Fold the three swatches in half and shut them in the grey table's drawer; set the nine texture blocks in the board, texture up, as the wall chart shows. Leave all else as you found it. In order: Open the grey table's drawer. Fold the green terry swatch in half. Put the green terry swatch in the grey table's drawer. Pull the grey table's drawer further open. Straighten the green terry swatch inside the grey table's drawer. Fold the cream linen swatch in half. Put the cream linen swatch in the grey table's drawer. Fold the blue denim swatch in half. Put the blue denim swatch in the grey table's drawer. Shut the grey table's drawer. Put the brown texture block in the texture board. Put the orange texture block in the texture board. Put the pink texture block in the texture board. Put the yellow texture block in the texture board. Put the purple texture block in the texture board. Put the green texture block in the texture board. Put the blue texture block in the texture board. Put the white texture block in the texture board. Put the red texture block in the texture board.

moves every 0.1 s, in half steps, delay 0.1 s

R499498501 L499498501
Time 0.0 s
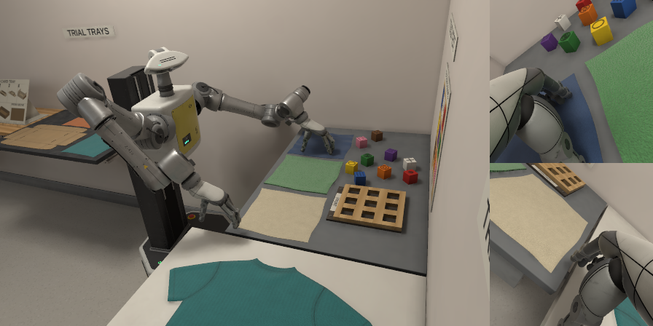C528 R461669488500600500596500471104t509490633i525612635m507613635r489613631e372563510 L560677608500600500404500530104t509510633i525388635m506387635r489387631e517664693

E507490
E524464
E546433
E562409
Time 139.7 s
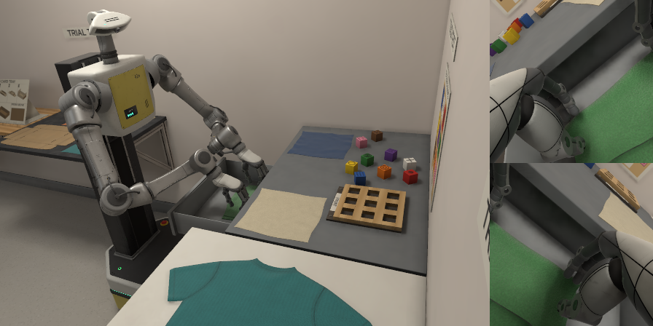C528 R471701552504600498594496467032t515527634i525575635m506575635r489575631e368660517 L489701593504600498413504549032t515474634i525425635m507425635r489425631e444661692

R494522505 L490522502501500502500
R494522505501500502500 L491522504501500502500
R494520505 L493520503501500502500
R494516505501498502500 L494516501
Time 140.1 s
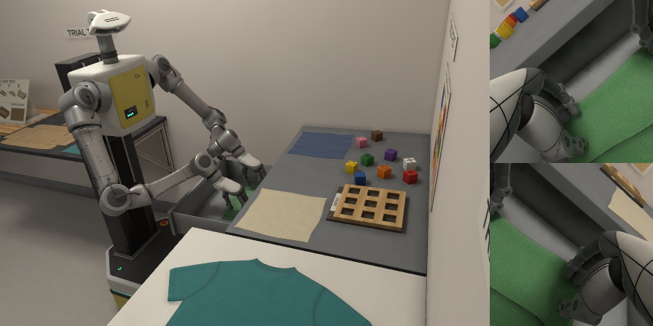C528 R470705553503600499594497467032t515527634i525575635m506575635r489575631e367661518 L488705593503600499413503549032t515474634i525425635m507425635r489425631e442662692

R494514505 L494514501501500502500
R495510504501500502500 L495510502
R497506503e504498498 L496506502
R498502501
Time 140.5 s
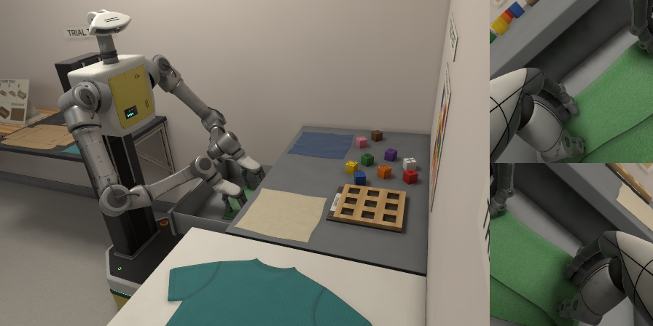C528 R469708554502600499594498467032t515527634i525575635m506575635r489575631e366662519 L487708593502600499413502549032t515474634i525425635m507425635r489425631e441663692

L497500499
hold
hold
hold
R498500501 L498502501
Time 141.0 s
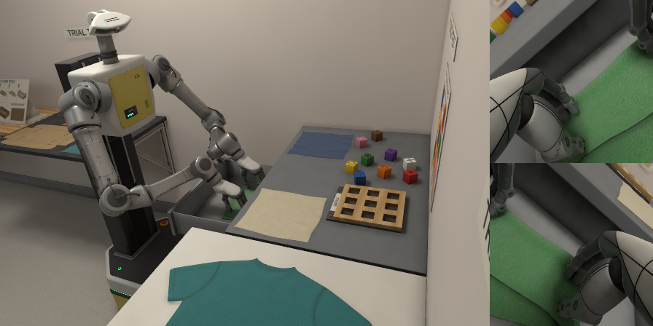C528 R469708553502600499594498467032t515527634i525575635m506575635r489575631e366662519 L487708593502600499413502549032t515474634i525425635m507425635r489425631e441663692

R498502501 L498504501
L498504501
L498504501
L498504501
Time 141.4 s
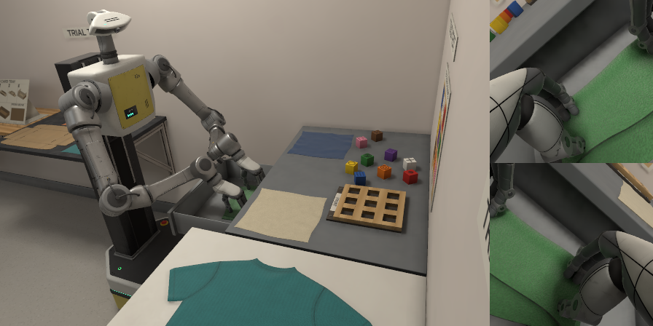C528 R469709553502600499594498467032t515527634i525575635m506575635r489575631e366662519 L487709593502600499413502549032t515473634i525425635m507425635r489425631e441663692

R500500500 L498506501
Lm500500501
Rt500499501
hold
Lt500500501
hold
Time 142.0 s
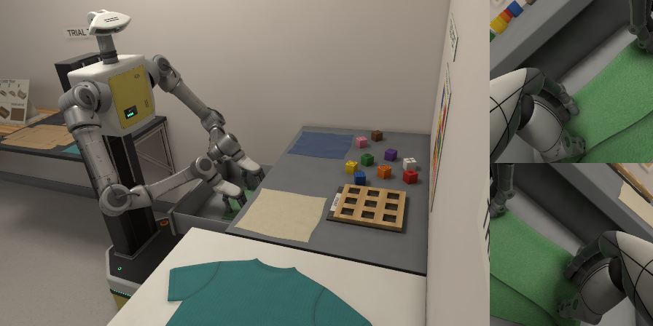C528 R469709553502600499594498467032t515526635i525575635m506575635r489575631e366662519 L487709593502600499413502549032t515474634i525425635m507426635r489425631e440663692

L496504502i500500501m500499501
R498500501 L495504502m500499500
R496500502 L490502502m500499500
L488504503t500501500
R496500502 L486504502
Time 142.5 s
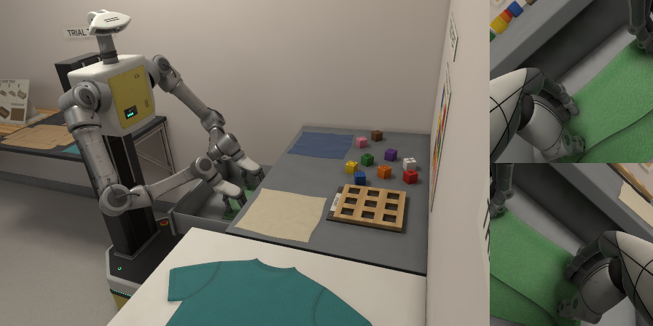C528 R469709554502600499594498467032t515526635i525575635m506575635r489575631e366662519 L486709593502600499413502549031t515472635i525425636m507425635r489425631e440664692

R495500502t500500499 L484504503i500500499
L482504504t500503500
R495500502i499500500 L483502506
Rt500499500 L483502506
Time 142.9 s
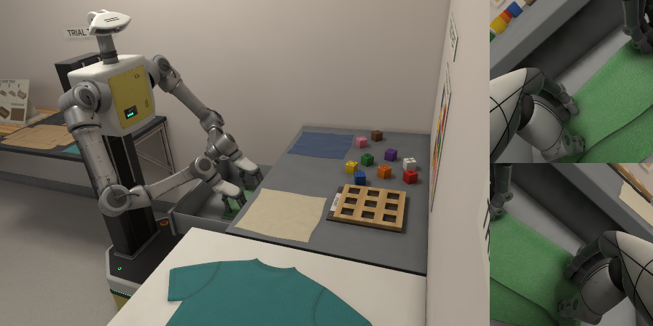C528 R468709554502600499594498467032t515527634i525575635m506575635r489575631e366662519 L484709594502600499413502549031t515472634i525425635m507425635r489425631e439664693

R496500502 L483504506
R496500502 L484502503t500502500i501501500
R495500502m500500501 L484502503
R495498502t500499501 L485502505
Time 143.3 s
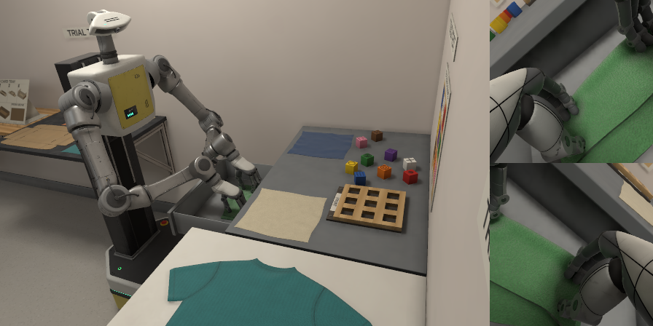C528 R468709554502600499594498467032t515527634i524575635m506575635r489575631e365662519 L481709594502600499413502549032t515473634i525425635m507425635r489425631e437665694

L485504505t500502500
R496500502i501500501m501500500 L486504504
Rt500499500 L488502503i499500500
Ri501500500
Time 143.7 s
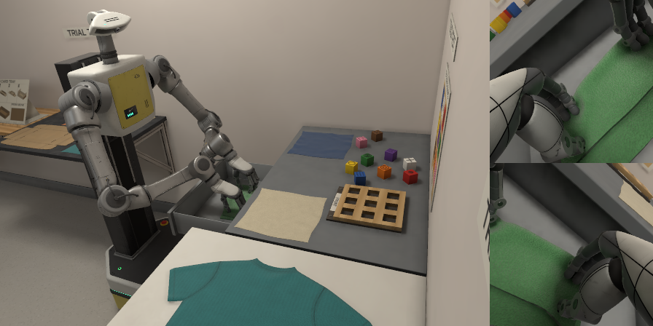C528 R467709554502600499594498467032t515527634i525575636m507575636r489575631e365663519 L478709595502600499413502549032t515473634i526425635m507425635r489425631e435666694

R498500501 L495504502
Lt499500500i500501500m500501500r500502500
Rm499501500 L496502502t500495499i500503499m500502499r500505500
R498500501 Lt500492498i500505499m500503499r500505500
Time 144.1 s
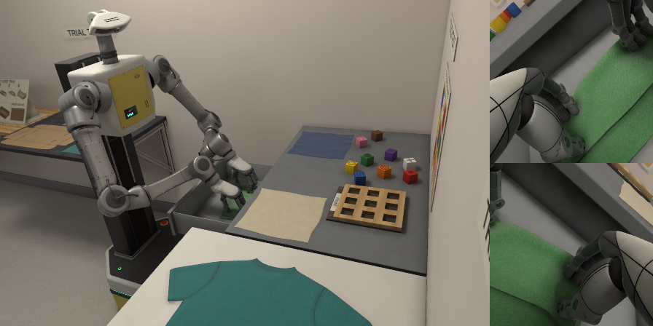C528 R467709554502600499594498467032t515526634i525575636m507575636r489575631e365663519 L477709595502600499413502549032t515473634i525425635m507425635r489425631e435666695

Ri499501500 Lt500493499
Lt500496500
Lt499500500i500501500r500502500
Lt499501500
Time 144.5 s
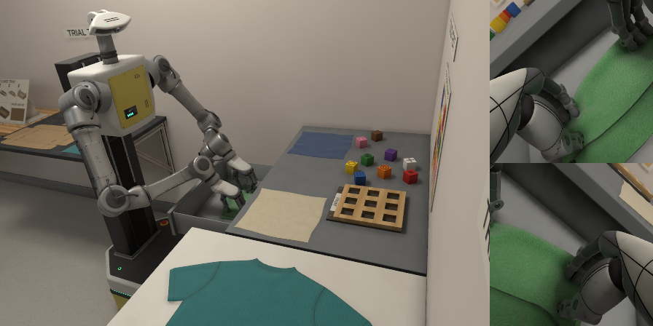C528 R467709555502600499594498467033t515526634i525575635m506575635r489575631e365663519 L477709595502600499413502549022t516467633i525429634m506428634r489431631e435666694

L498498501t499503501i500498501m500499501r500499500
L498492501t498507501i500494501m500495501r500493500
Rm500500499 L497486503t498511501i500491501m500492501r500489500
L495482504t498510500i500492500r500490500
L491482504499498498500t499506500i500496500m500496500
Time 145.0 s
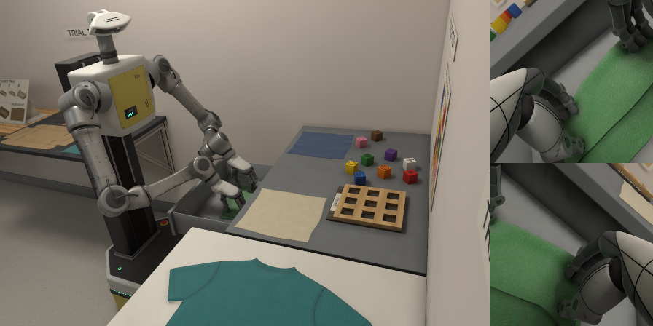C528 R467709554502600499594498467033t515526634i524575635m506575635r489575631e365663519 L477708595502600499413502549038t514476634i525422636m507421635r489422631e435666695

L485486507499496498500
Ri501500500m500500501 L484490507498496496500
L484492509
L486496508499498498500
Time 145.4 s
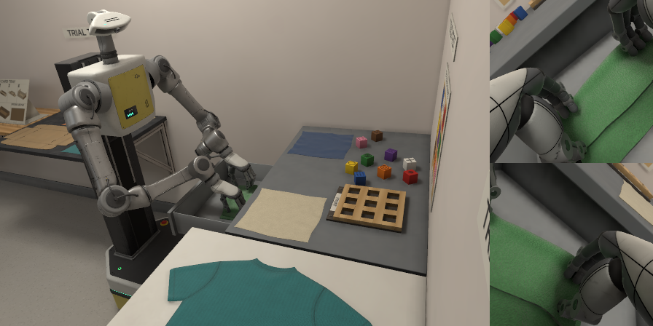C528 R467709554502600499594498467033t515526634i525575635m506575635r489575631e365663519 L474705597503600498412504547044t514480634i525419635m507419635r489419631e433667696

Rm501500500 L489498505499498498500
hold
L496498502
Ri499500500 L498498501
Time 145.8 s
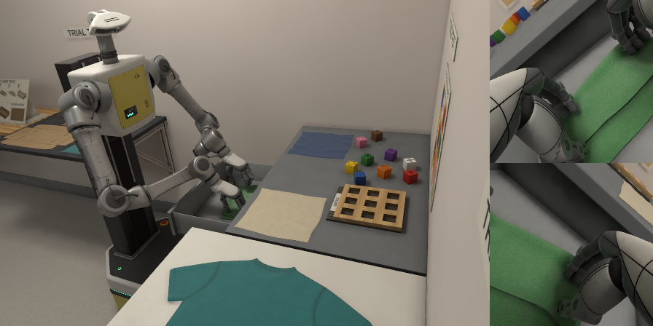C528 R467709554502600499594498467032t515526634i525575635m507575635r489575631e365663519 L472705598504600498411505546044t514480634i525419635m507419635r489419631e432668697

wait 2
Rm499500501 L498502501500498500500
L497504499500494500500
Rm499500500 L497508497500492500500
L497512497500490500500
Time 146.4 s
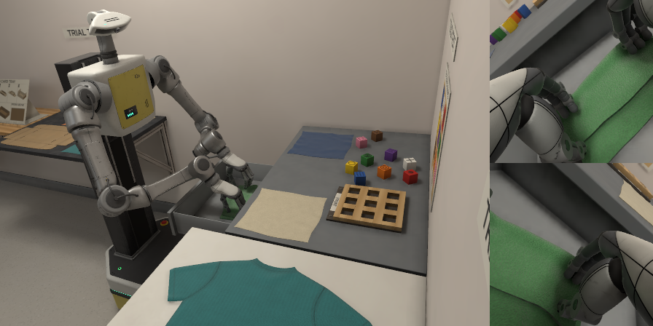C528 R467709555502600499594498467032t515526634i524575635m506575636r489575631e365663519 L472706597504600498410505544044t514480634i525419635m507419635r489419631e431668696

L497514497500490500500
L497512497499492498500
Ri501500500 L497508499499494498500
L498506501500494500500
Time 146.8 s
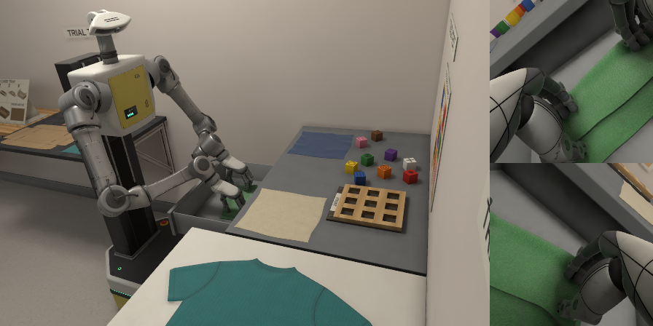C528 R467709554502600499594498467032t515526634i524575635m506575635r489575631e365663519 L472708597505600498408505538044t514480634i525419635m507419635r489419631e428670694

Rm501500500
hold
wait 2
L498502501
Ri499501500m500501500
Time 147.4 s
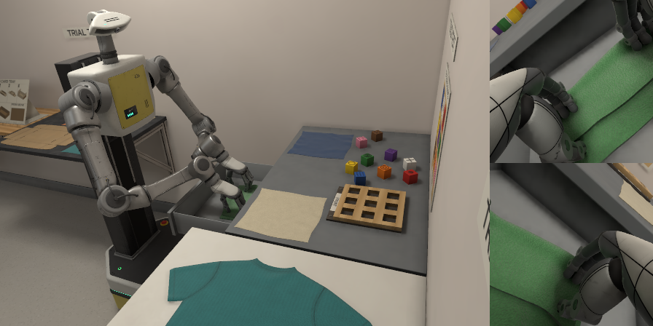C528 R467709554502600499594498467032t515526634i525575635m507575635r489575631e365663519 L472709597505600498407505536044t514480634i525419635m507419635r489419631e427671693

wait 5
Rm499500500 Lm500501500
hold
Ri501500500m499500501
hold
hold
Rm501501500 L502500499t500498500i500503500m500503500r500503500
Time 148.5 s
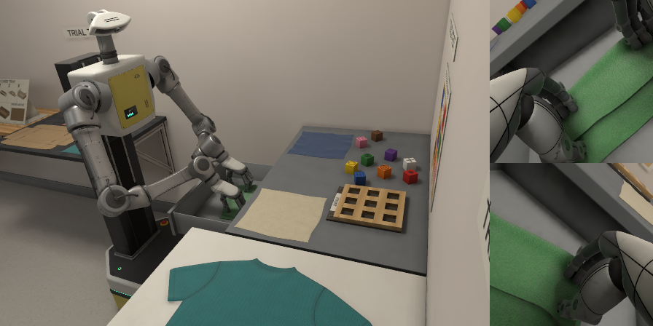C528 R467709554502600499594498467032t515526634i525575635m506575636r489575631e365663519 L472709597505600498407505536044t514480634i525419635m507419635r489419631e427671693

L504502498t501496500i500505500m500505500r500505500
L505502498i500505500m500505500r500505500
Rt500500501 L505500498t501496500i500505500m500505500r500505500
Ri499500500 L505500498i500505500m500505500r500505500
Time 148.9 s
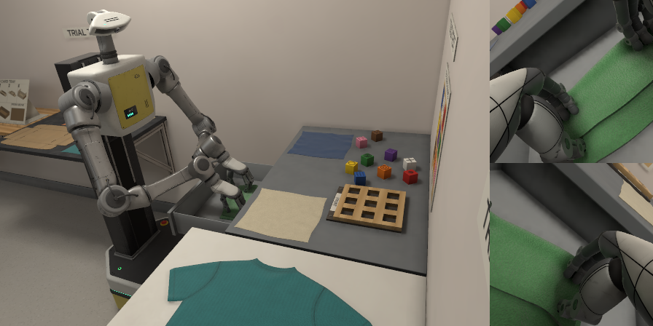C528 R467709554502600499594498467032t515526634i525575635m507575635r489575631e365663519 L473709596505600498407505536036t514476634i525424635m507424635r489424631e427671693

L505500498t500497500i500505500m500504500r500505500
L505500498t500497500i500505500m500505500r500505500
Rt500499499 L505502498t501497500i500505500m500504500r500505500
Ri500500501 L505502498t501496500i500505500m500504500r500505500
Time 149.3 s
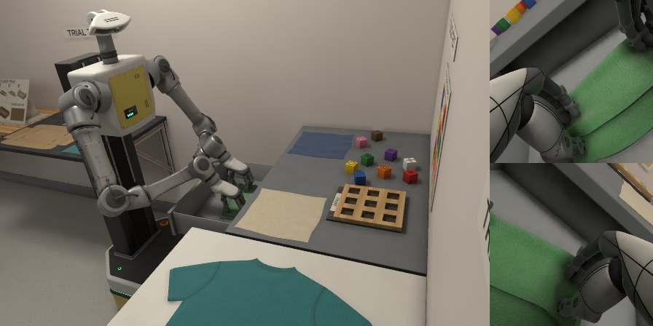C528 R467709554502600499594498467032t515527635i524575635m507575635r489575631e365663519 L474709596505600498407505536027t515474634i525430636m506430635r489430631e428670692

L506500499i500505500m500504500r500505500
L506502499t501496501i500506500m500504501r500505500
L505502498t501496501i500506500m500504501r500505500
L504502498t501495500i500506500m500504500r500505500
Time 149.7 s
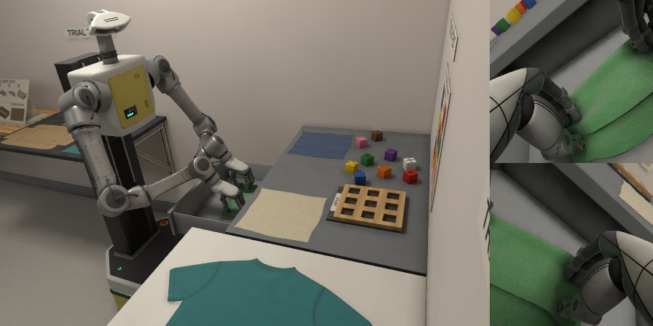C528 R467709554502600499594498467032t515526634i525575636m507575635r489575631e365663519 L475709595505600498407505536018t515470635i525437636m506436635r489437631e429670691

Ri501501499 L504502498t501492500i500506500m500505500r500505500
Lt501492499i500507499m500505500r500506500
L500504500t501497499i500507499m500506500r500506500
Li500507498m500507499r500506500
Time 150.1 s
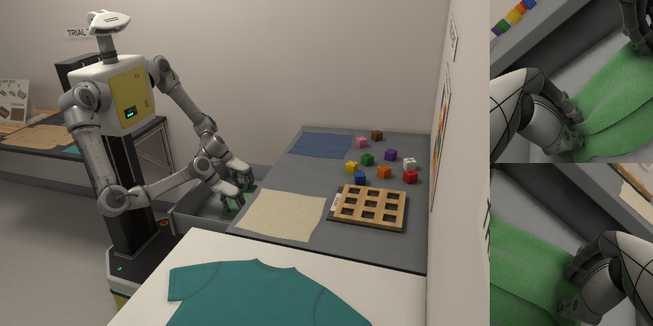C528 R467709554502600499594498467033t515526634i525575635m507575635r489575631e365663519 L476709595505600498407505536011t515468635i525443636m507439636r489444632e430670691

Lt501494499i499504499m500502499
Lt502479495i498508497m499505497
Lt504465488i496514493m499508495
Ri499500501m499500500 Lt506457481i495521490m499512494
